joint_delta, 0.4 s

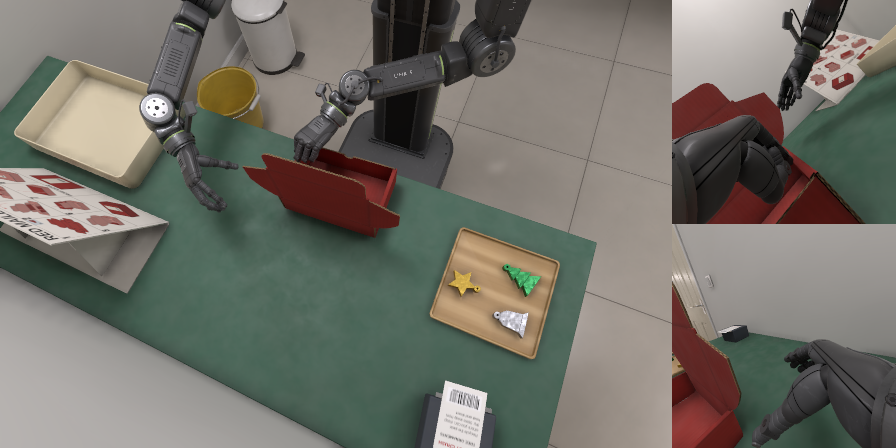R joints 28 36 -31 68 108 -50 -22, 560 -185 137, -14 76 -63, 95 28 12, 81, tips 13 -11 103, 18 90 104, 3 90 105, -11 90 102, -24 88 86. L joints 0 6 -54 95 -57 -39 67, 423 -89 79, 54 -19 -82, -78 27 -57, 0, tips 18 -37 68, 14 -43 105, 5 -36 62, -8 -34 55, -19 -32 50. Torso joints 847. Base. Camera 778 244 869, -29 -22 -93, -40 91 -9

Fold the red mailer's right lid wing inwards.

R494446545422562533566499t500501500i501500500m500500500r501499500l500500500 L502498501486504501500500t500500501i505521490m500500500r500500500l500500500 B500500500
